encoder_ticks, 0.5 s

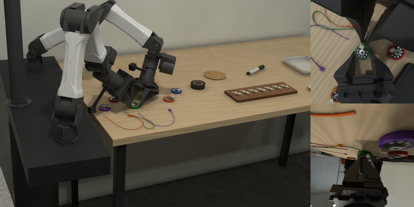R joints 53 17 137 -17 122 29, 348 -36 23, 77 14 -62, -19 98 -2, 9. L joints 30 59 63 67 63 71, 384 -19 14, -35 -32 -88, -68 73 0, 43. Camera -227 -1695 865, 35 83 -43, 93 -36 5
2655,2242,3608,1858,3442,2375,9,2389,2724,2760,2813,2763,2851,43

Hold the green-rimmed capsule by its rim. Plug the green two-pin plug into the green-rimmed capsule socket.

2649,2248,3597,1865,3438,2372,4,2389,2722,2764,2809,2762,2852,39
